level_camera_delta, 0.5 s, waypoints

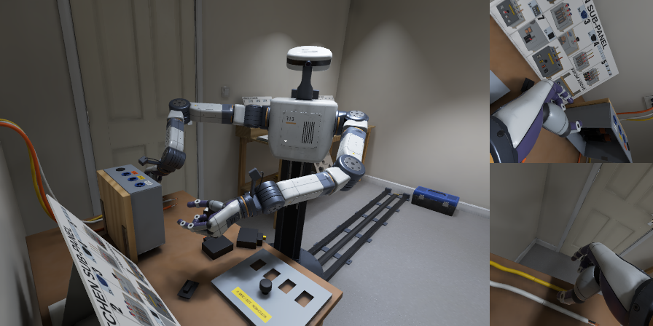R -383 451 933, -28 96 -3, -63 -16 76, 50, tips 15 2 124, 15 91 126, 6 44 75, -10 40 66, -22 39 60. L -136 336 567, -96 4 29, 25 -39 89, 26, tips 15 -19 125, 15 -75 125, 6 -43 74, -10 -40 66, -22 -39 59. Base. Camera 497, 1 32 95, 100 -4 0

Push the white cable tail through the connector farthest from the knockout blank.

R501512500500500500499t500500500i500500500m500500500r500500500l500500500 L500500499500500500501t500500500i500500500m500500500r500500500l500500500
